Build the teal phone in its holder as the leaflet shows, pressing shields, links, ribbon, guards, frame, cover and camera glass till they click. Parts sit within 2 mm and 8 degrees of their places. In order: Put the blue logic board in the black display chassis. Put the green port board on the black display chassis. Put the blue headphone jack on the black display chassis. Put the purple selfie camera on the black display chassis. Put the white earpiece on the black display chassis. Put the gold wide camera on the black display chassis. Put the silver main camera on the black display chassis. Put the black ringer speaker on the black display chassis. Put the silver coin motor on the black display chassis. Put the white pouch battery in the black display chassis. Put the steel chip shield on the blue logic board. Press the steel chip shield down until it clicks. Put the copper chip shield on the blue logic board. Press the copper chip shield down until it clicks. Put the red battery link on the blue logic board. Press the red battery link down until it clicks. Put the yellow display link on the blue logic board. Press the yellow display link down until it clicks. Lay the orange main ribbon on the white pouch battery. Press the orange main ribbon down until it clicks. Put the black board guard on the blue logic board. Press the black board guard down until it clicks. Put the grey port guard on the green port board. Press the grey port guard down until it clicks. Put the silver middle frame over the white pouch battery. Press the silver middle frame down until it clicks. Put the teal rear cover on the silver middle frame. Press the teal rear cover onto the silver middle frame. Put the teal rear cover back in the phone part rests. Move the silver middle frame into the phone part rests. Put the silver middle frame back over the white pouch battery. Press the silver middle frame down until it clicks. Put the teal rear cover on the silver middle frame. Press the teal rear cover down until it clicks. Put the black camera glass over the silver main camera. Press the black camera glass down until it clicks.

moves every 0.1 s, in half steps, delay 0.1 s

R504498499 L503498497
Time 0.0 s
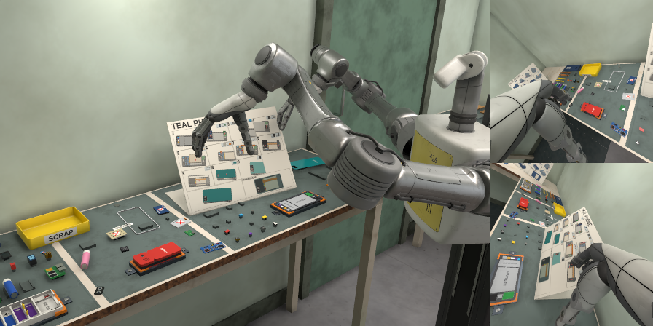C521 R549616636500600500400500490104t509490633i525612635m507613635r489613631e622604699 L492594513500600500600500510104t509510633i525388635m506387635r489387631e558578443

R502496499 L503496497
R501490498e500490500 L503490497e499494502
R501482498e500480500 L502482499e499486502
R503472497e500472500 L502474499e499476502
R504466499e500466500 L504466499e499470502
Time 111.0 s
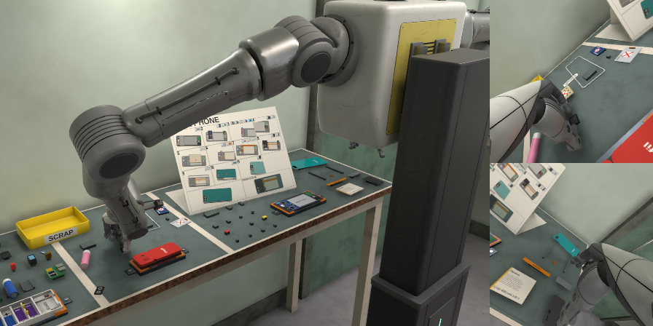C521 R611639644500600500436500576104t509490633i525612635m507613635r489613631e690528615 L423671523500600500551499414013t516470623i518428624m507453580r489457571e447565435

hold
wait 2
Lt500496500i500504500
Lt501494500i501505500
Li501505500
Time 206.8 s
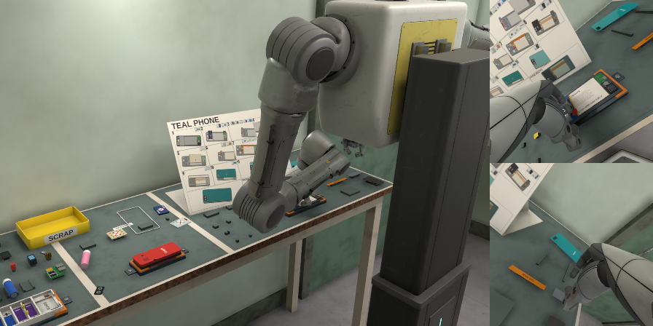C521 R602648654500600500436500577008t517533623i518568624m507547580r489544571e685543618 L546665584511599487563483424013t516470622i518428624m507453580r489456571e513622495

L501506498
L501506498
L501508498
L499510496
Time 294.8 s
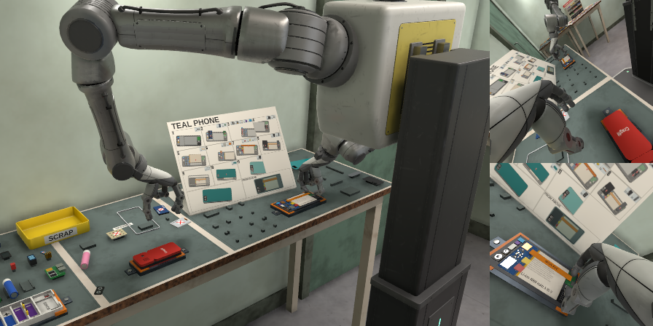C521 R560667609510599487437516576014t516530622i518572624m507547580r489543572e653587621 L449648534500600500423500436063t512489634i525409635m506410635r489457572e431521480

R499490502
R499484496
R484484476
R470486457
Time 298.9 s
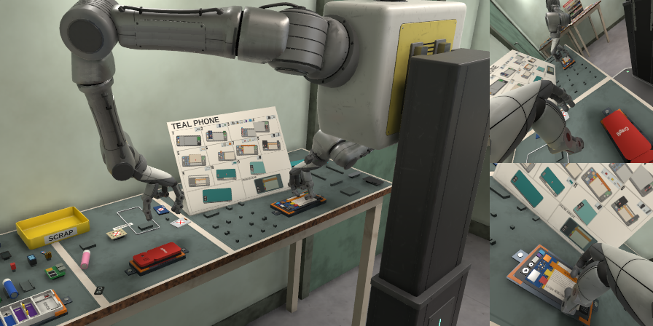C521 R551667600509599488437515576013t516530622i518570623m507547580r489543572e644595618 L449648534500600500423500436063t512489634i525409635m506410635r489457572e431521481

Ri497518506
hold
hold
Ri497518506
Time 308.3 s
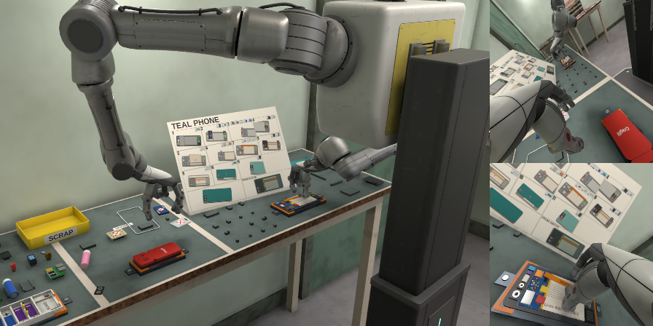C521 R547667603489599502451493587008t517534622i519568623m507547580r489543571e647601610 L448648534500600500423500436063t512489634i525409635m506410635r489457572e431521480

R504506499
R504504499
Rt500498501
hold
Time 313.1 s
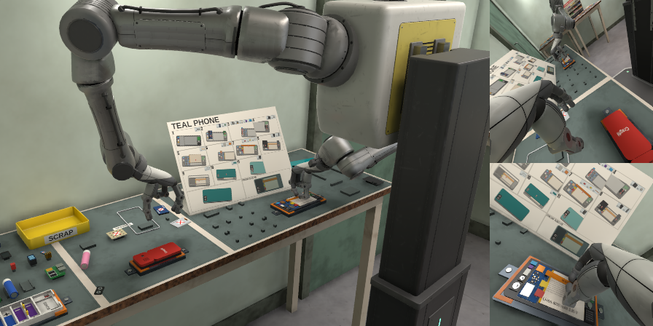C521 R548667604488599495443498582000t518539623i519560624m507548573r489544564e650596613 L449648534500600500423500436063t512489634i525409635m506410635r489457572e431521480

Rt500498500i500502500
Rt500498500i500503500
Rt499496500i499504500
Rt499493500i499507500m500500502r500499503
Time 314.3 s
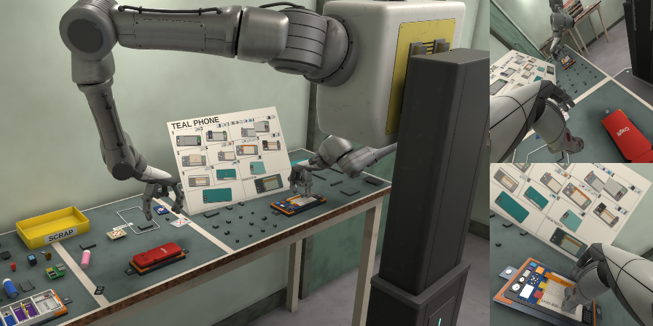C521 R549665604489599495443498582011t516531622i518570624m507547580r489544571e651596614 L449648534500600500423500436063t512489634i525409635m506410635r489457572e431521480

R531492507495492485500e501468531
R539494511494490479500
R539494511494490479500
R535494510492492481500
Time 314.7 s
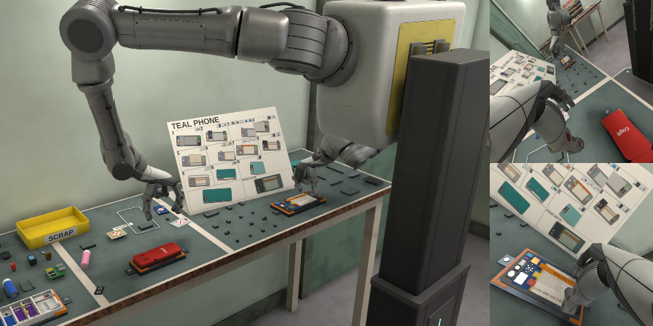C521 R556664605502600491439508578013t516530622i518572624m507547580r489544571e652589619 L449648534500600500423500436063t512489634i525409635m506410635r489457572e431521480

R530494508493494485500
R520496504496496489500
R513498500
R506498500499500496500
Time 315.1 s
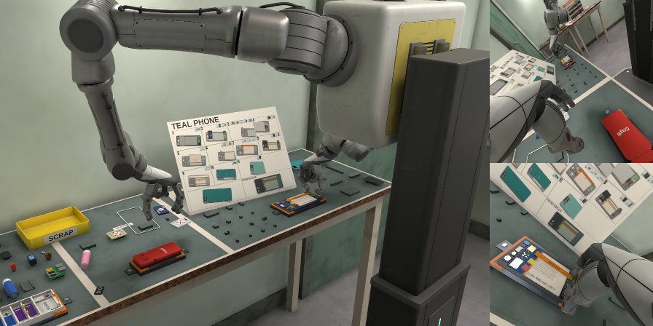C521 R560663606510599488437516576013t516530622i518572624m507547580r489544571e652585622 L449648534500600500423500436063t512489634i525409635m506410635r489457572e431521480

hold
hold
hold
R476502484501498502500
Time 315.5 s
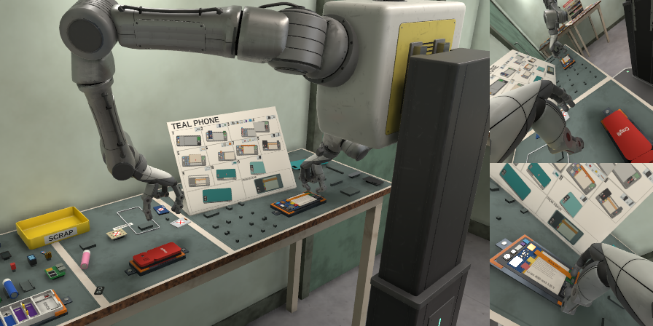C521 R561663607511599487437517576013t516530622i518572624m507547580r489544571e652585622 L449648534500600500423500436063t512489634i525409635m506410635r489457572e431521480

R455504470e450532494
R452504465
R467504473
R485508484
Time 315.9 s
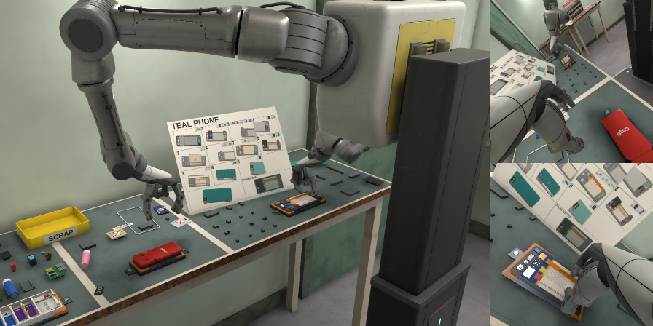C521 R552664601510599487437516576013t516530622i518572624m507547580r489544571e644591621 L448648534500600500423500436063t512489634i525409635m506410635r489457572e431521480

R496508493
R502508499
R504506499
R502504499
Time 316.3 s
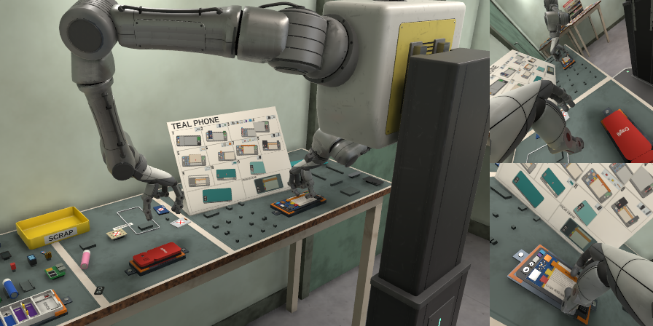C521 R551666600510599487437516576013t516530622i518572624m507547580r489544571e643592620 L449648534500600500423500436063t512489634i525409635m506410635r489457572e431521480

R502504499
R502506499i499500500
R504508499
R504508499
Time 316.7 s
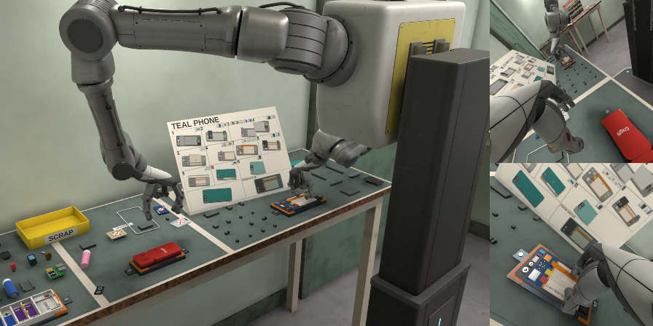C521 R551667600510599487436516576013t516530622i518570622m507547580r489544571e643592620 L449648534500600500423500436063t512489634i525409635m506410635r489457572e431521480

R504508499i499502502
hold
Ri499504503
hold
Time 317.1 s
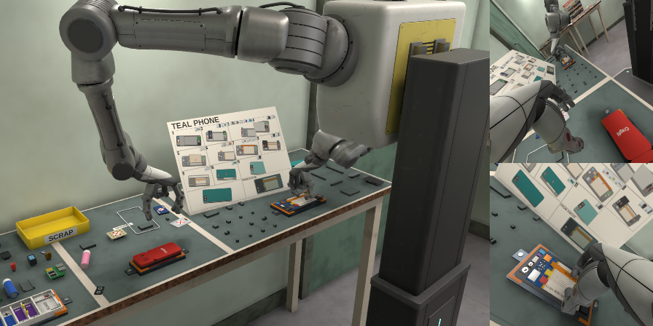C521 R551667601510599488436516576012t516530622i518569622m507547580r489544571e643593620 L449648534500600500423500436063t512489634i525409635m506410635r489457572e431521480

Ri498505504
Ri498506504
hold
Ri498507504
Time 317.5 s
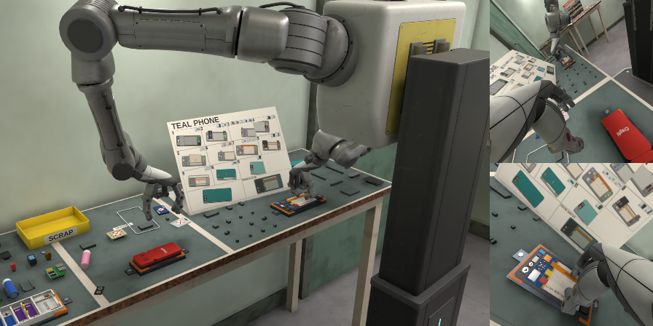C521 R551667600509599488436515576012t516530622i518569622m507547580r489544571e643593620 L449648534500600500423500436063t512489634i525409635m506410635r489457572e431521480

hold
Ri498508504
R506506498
R506502498i498508504
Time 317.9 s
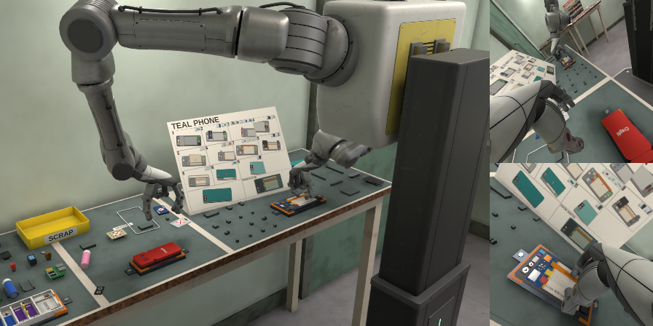C521 R551667600509599488436515576012t516530622i518570623m507547580r489544571e643593620 L449648534500600500423500436063t512489634i525409635m506410635r489457572e431521480

R504500499i498509504
R504498499
R504496501
R504494501
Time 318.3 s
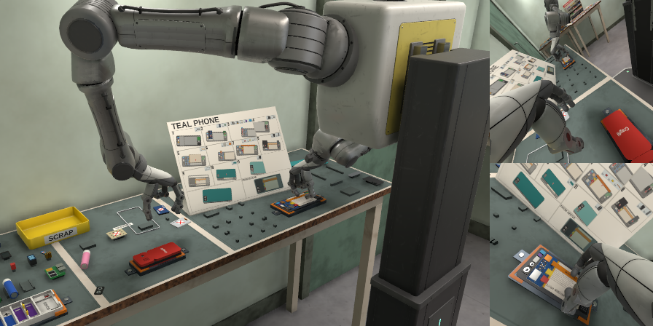C521 R551666600510599488436516576014t516530622i517574625m507547580r489544571e643592620 L449648534500600500423500436063t512489634i525409635m506410635r489457572e431521480

R502492501
R502490499i499502500
Ri500499499
R498496499i501495498
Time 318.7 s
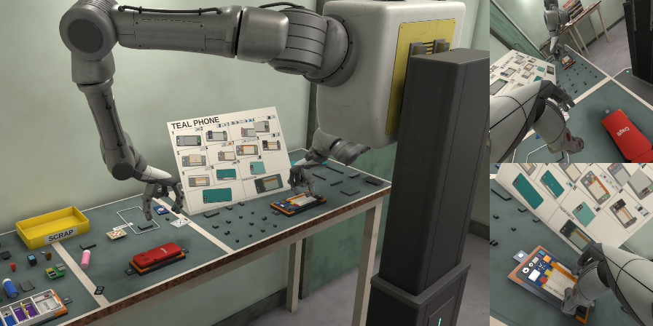C521 R551664600510599487437516576016t516530622i517577626m507547580r489544571e644592620 L449648534500600500423500436063t512489634i525409635m506410635r489457572e431521480

R478498490i501494498e470508503
R456498480e448520499
R446500473e439526493
R452502473i500499499
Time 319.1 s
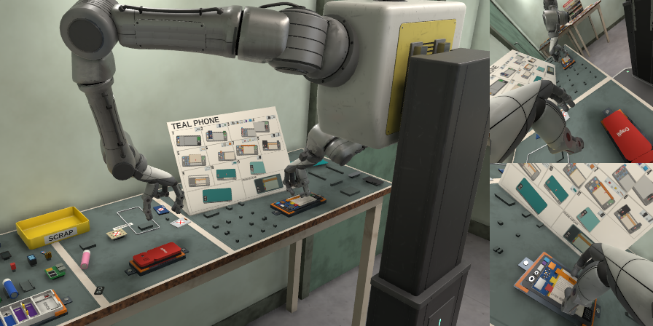C521 R544664597510599487437516576014t516530622i518572624m507547580r489544571e635595620 L449648534500600500423500436063t512489634i525409635m506410635r489457572e431521480

R471500482
hold
hold
hold
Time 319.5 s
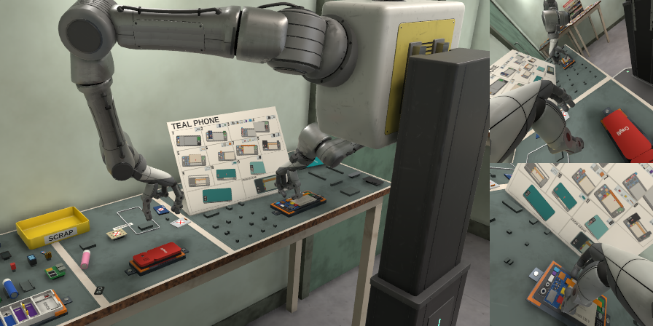C521 R540664595510599487437516576013t516530622i518572624m507547580r489544571e631597619 L449648534500600500423500436063t512489634i525409635m506410635r489457572e431521480

hold
hold
R513500502
R522502504500502500500
R523502499
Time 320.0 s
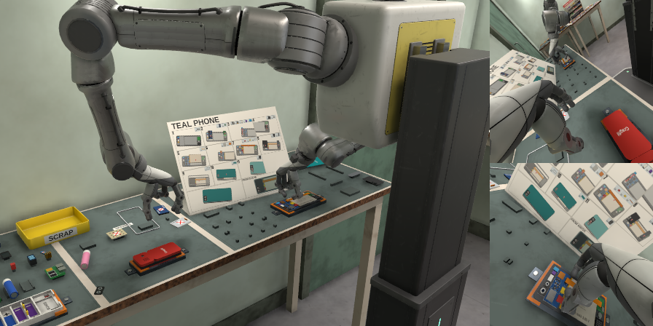C521 R541664595510599487437516576013t516530622i518572624m507547580r489544571e634597619 L448648534500600500423500436063t512489634i525409635m506410635r489457572e431521480

R515504493
R508504493
R503506495
R501506498
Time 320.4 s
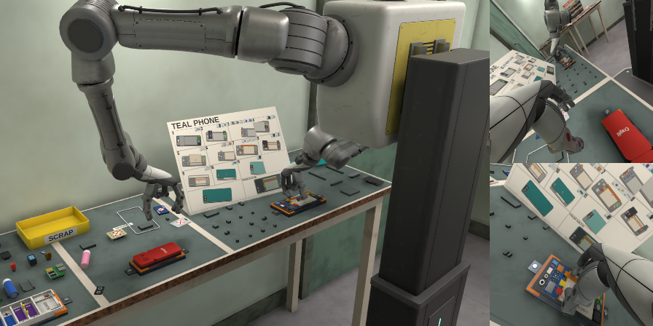C521 R544665595510599487437516576013t516530622i518572624m507547580r489544571e635597618 L449648534500600500423500436063t512489634i525409635m506410635r489457572e431521480

R501508498
R504508499
R504508499
R504508499
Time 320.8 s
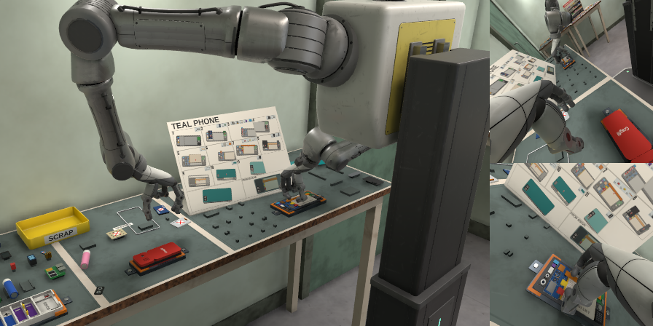C521 R544667594510599487437516576013t516530622i518571622m507547580r489544571e635598617 L449648534500600500423500436063t512489634i525409635m506410635r489457572e431521480

R503510497499500498500i499502502
R505510496
Ri499503504
Ri499504504
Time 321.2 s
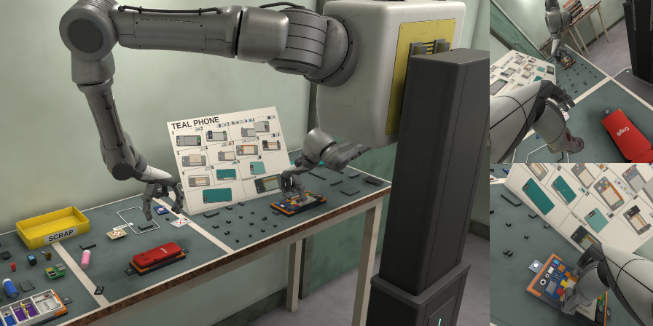C521 R544667594510599488437516576012t516530622i518570621m507547580r489544571e635598617 L449648534500600500423500436063t512489634i525409635m506410635r489457572e431521480

Ri499505504
hold
Ri499506504
R506510498i498507505
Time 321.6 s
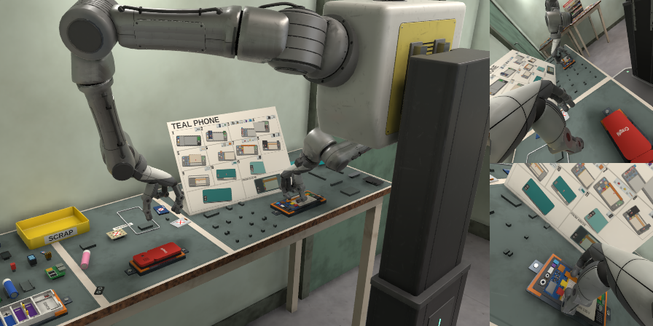C521 R544667594510599488437516576012t516530622i518569622m507547580r489544571e635598617 L449648534500600500423500436063t512489634i525409635m506410635r489457572e431521480

R506512498
R506516498i498508505
R508518498
R510520497i498510505
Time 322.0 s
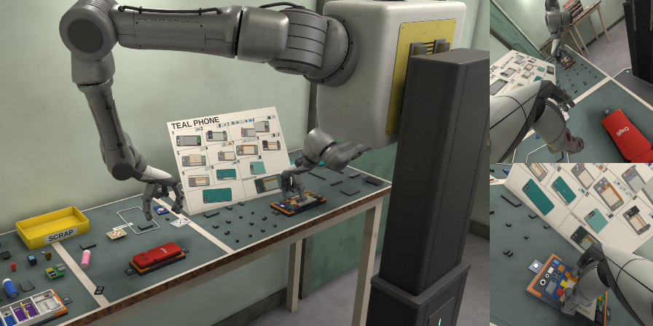C521 R543667595509599488437515576012t516530622i518568622m507547580r489544571e635598617 L449648534500600500423500436063t512489634i525409635m506410635r489457572e431521480

R509522495i498511506
R511524495
Ri497513507
hold
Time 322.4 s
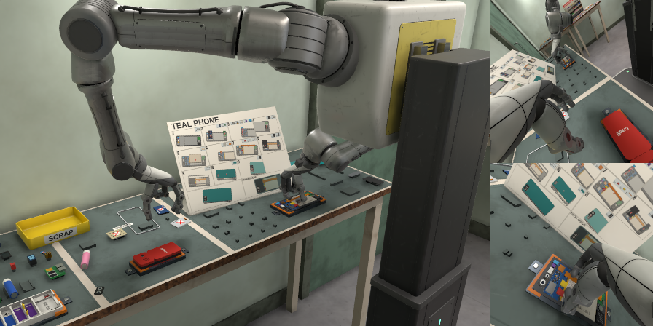C521 R544667595509599488437515576012t516530622i518568621m507547580r489544571e636598617 L449648534500600500423500436063t512489634i525409635m506410635r489457572e431521480

Ri497514507
Ri497515508
Ri497516508
hold
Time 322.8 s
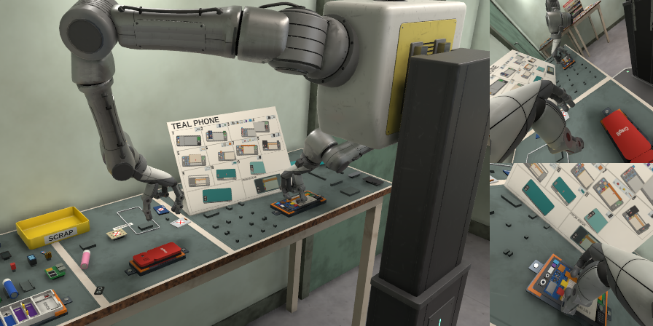C521 R544667594509599488437514576012t516530622i518568621m507547580r489544571e636598617 L449648534500600500423500436063t512489634i525409635m506410635r489457572e431521481

R510524497i497517508
R510526497e494502502
R511528496
R511530496i497518508
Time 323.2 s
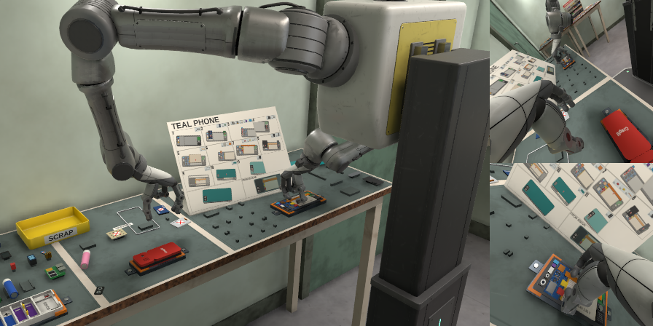C521 R544667594508599488437514576012t516530622i518568621m507547580r489544571e635598617 L449648534500600500423500436063t512489634i525409635m506410635r489457572e431521481

hold
R513532496i496519508
R513534496
Ri496520508
